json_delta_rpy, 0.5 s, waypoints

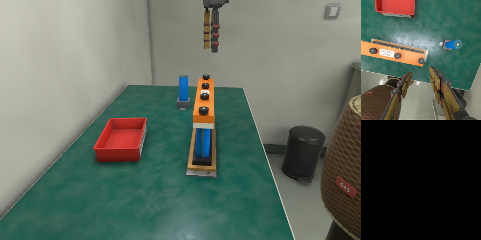R 429 -436 298, -2 0 -100, -9 -100 0, 49. Base. Camera 725 379 444, -19 -87 -45, -98 22 -1

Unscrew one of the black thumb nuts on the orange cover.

{"arm": {"position": {"x": 25.2, "y": 2.5, "z": -46.0}, "rotation": {"roll": 0.0, "pitch": -0.8, "yaw": -27.4}}, "base": {"forward": -0.1, "left": -0.8, "turn_left": 0.0}}
